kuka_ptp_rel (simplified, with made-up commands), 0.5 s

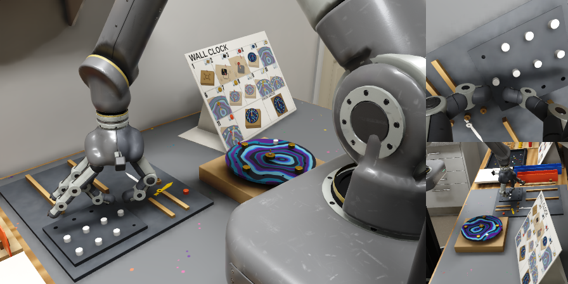R joints 6 42 21 111 -33 34 -46, 558 115 53, 2 5 -100, 38 92 5, 13, tips 0 -19 158, 30 124 157, 0 17 160, -30 125 157. Torso joints 797. Base. Camera -107 379 529, 71 -55 -44, -62 -79 -1

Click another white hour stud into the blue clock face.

PTP_REL {A1 -1.03, A2 1.53, A3 -1.06, A4 -0.53, A5 -0.22, A6 -1.21, A7 1.43}
GRIP(13.5)
